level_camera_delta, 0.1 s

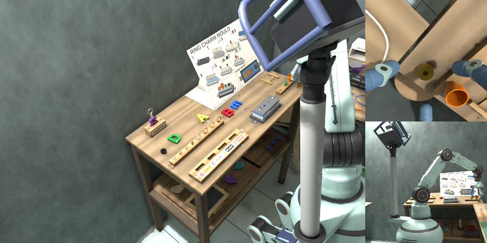R 491 867 1197, 0 100 0, -85 0 52, 74, tips 0 -45 147, 39 22 146, -39 22 146. Base. Camera 923, -6 68 73, 100 9 0

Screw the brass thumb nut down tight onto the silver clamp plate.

R500501500500500500499t500503500i498499500m502499500 B500500500
